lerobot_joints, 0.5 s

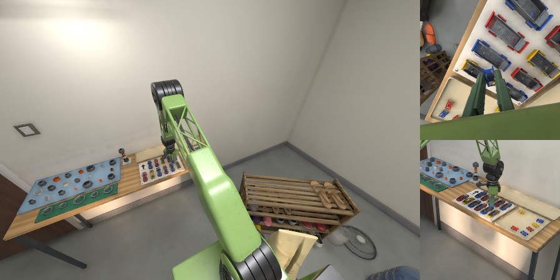R joints -4 58 98 0 24 46, 893 57 60, 0 0 -100, 66 75 -1, 19. Torso joints 816. Base. Camera 17 156 931, 71 -36 -61, -45 -89 0
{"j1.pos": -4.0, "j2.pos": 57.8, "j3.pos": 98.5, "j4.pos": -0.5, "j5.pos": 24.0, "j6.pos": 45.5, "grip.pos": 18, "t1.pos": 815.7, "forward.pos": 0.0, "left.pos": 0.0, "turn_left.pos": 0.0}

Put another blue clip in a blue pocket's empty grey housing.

{"j1.pos": -12.2, "j2.pos": 58.5, "j3.pos": 97.9, "j4.pos": 0.7, "j5.pos": 23.3, "j6.pos": 14.6, "grip.pos": 15, "t1.pos": 815.7, "forward.pos": 0.0, "left.pos": 0.0, "turn_left.pos": 0.0}
